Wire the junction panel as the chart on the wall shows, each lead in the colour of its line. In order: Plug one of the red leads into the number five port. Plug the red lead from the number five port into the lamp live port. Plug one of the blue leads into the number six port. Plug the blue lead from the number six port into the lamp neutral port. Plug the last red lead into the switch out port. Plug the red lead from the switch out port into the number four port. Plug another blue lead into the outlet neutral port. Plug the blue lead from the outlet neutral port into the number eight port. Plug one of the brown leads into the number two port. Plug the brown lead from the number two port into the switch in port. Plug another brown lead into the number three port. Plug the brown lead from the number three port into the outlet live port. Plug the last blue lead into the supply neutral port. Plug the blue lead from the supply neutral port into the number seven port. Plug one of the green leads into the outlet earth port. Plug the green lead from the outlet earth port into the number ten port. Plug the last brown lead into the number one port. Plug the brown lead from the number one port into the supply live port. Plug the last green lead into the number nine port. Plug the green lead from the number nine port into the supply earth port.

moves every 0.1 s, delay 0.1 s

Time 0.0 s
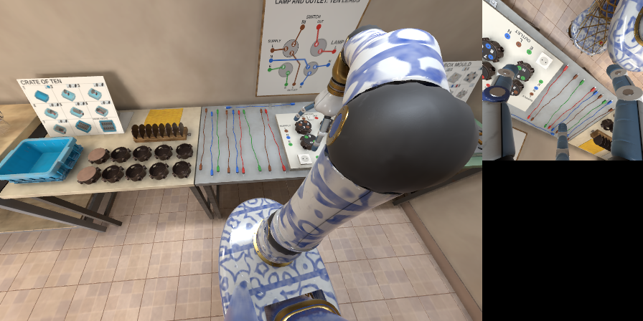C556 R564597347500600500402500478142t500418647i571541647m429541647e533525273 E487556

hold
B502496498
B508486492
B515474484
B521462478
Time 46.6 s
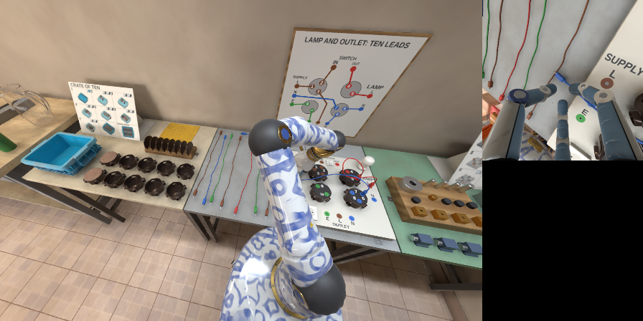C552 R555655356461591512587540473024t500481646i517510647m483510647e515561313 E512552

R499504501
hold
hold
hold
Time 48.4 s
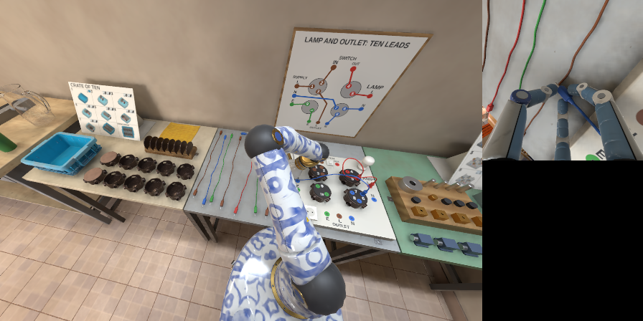C552 R547670357457589511587545478018t500483647i514509647m486509647e514568318 E512552

Rt500504498i495497497m505497497
Rt500510494i486492491m515492491
Rt500516490i476487483m524487483
R500499500t500520488i471485478m529485478
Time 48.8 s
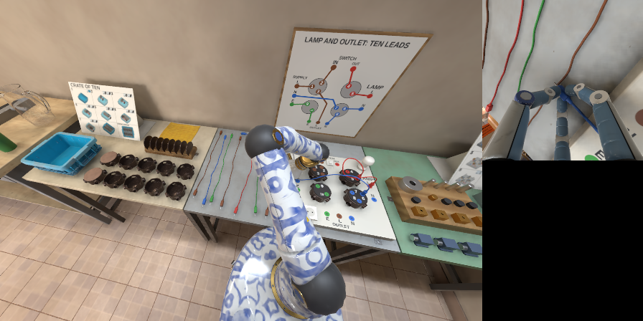C552 R547670357457589511587545478009t500489645i512505646m487506646e514569318 E512552

R500498500t500517489i471487478m529486478
R500498500t500516490
R500497500
R500495500t500515491m529487478
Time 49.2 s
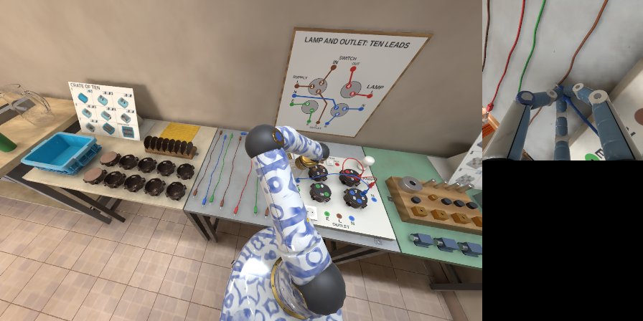C552 R547670357457589511587545478005t500493643i511504645m489504646e514568318 E512552

R500492499i471488478
R500487499
R502476499501498500500
R505466498503497498500e498482486
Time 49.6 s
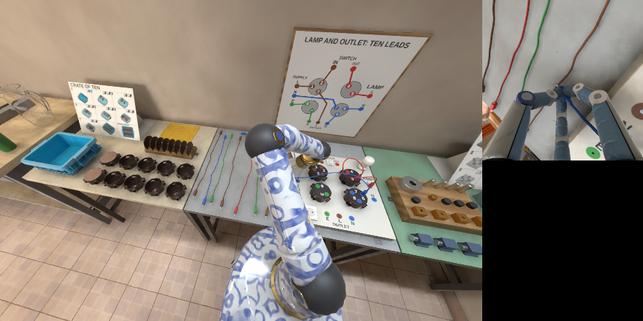C552 R547666357457589511587545478005t500493643i511504645m489504646e514566316 E512552

R516461494507492493500t500514491m530488477
R528461490511487489500
R542466486512484486500
R552472483512483485500i470489478e512480485
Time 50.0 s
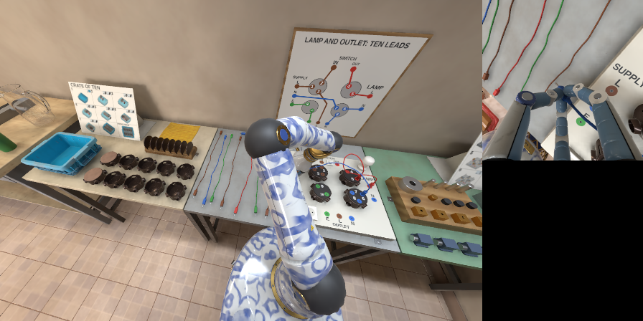C552 R554651355464592516592538493005t500493643i511504645m489504646e514556308 E512552

R556476481512482483500e515483488
R557478480512482483500e517484489
R557478481511482482500e519484489
R557479481509483481500e520485489
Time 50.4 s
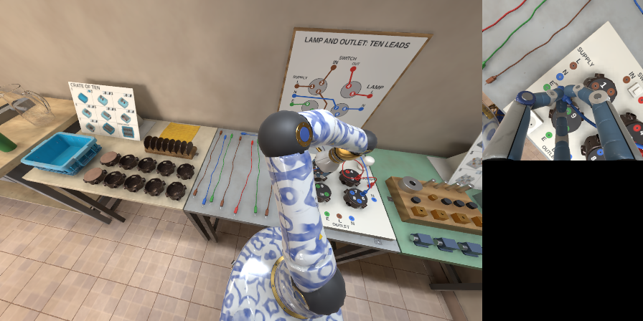C551 R577639347480594527596514523005t500493643i511504645m489505646e521547302 E512552

R557479481508483480500e521486488
R556480481508483480500t500513492i469489477m531488476e523487488
R558482481507483480500e526488488
R558485481506483479500e529489489
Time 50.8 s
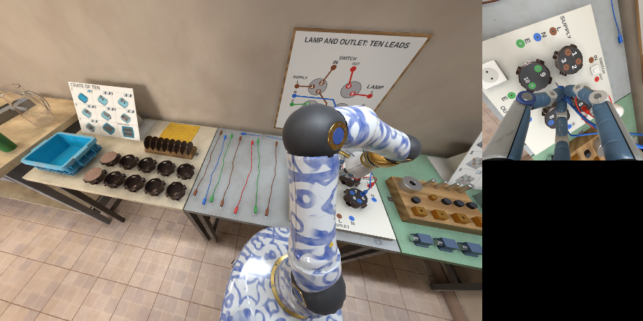C552 R602630340498593537587483547005t500493643i511504645m489505646e530541297 E512552

R559489480505483478500e531492491
R560494480504484478500e533495493
R560503481503485477500e537500497
R556512482503486477500t500512493i469489476m532488475e539505503
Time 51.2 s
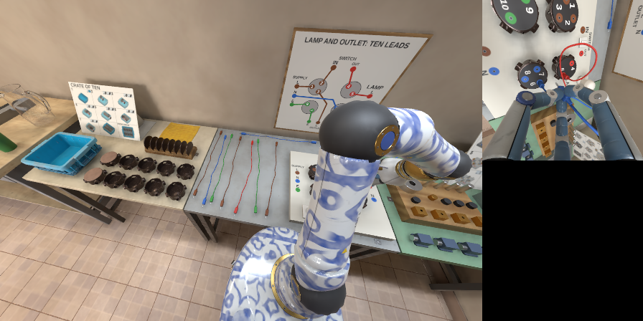C551 R628625332515587546563456563005t500493643i511504645m489505646e544538293 E512552

R544530485502488481500e539513512
R530547490501492487500e538521519
R518552494500496492500e532525522
R509547496e525525521
